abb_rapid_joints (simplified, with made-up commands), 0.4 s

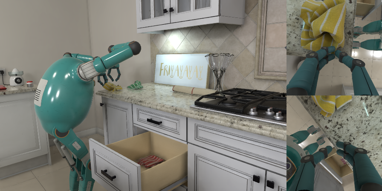R joints 129 54 -76 121 -65 87 -57, 350 -42 1028, 0 1 -100, 88 -48 0, 10, tips 0 -14 145, 12 13 147, -12 13 146. L joints 104 98 -77 131 -64 63 -121, 377 201 960, 1 -40 -92, -99 -10 3, 0, tips 0 10 146, 12 -5 147, -12 -5 147. Torso joints 421. Base. Camera -569 -1666 1242, 58 79 -19, 80 -60 -3
T_ROB_R: MoveAbsJ [129.0,54.0,-75.9,120.8,-65.5,86.8,-56.6], v10, fine, tool0;
T_ROB_R: g_MoveTo 10.1;
T_ROB_R: Set_thumb [0.0,-14.1,145.4];
T_ROB_R: Set_index [11.5,13.0,146.6];
T_ROB_R: Set_middle [-11.5,13.2,146.4];
T_ROB_L: MoveAbsJ [104.4,97.6,-77.1,131.3,-64.2,62.6,-120.8], v10, fine, tool0;
T_ROB_L: g_MoveTo 0.0;
T_ROB_L: Set_thumb [0.0,9.9,146.3];
T_ROB_L: Set_index [11.5,-5.3,146.8];
T_ROB_L: Set_middle [-11.5,-5.0,146.7];
Set_torso [421.4];
Set_base [0.0,0.0,0.0];

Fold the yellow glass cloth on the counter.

T_ROB_R: g_MoveTo 10.4;
T_ROB_R: Set_thumb [0.0,-14.4,145.9];
T_ROB_R: Set_index [11.5,12.7,147.2];
T_ROB_R: Set_middle [-11.5,13.0,147.1];
T_ROB_L: MoveAbsJ [101.8,102.3,-77.0,130.6,-58.4,59.7,-129.7], v50, fine, tool0;
T_ROB_L: g_MoveTo 0.5;
T_ROB_L: Set_thumb [0.0,-19.4,128.5];
T_ROB_L: Set_index [11.5,17.2,134.2];
T_ROB_L: Set_middle [-11.5,16.2,134.8];
Set_base [-0.1,-0.1,0.0];
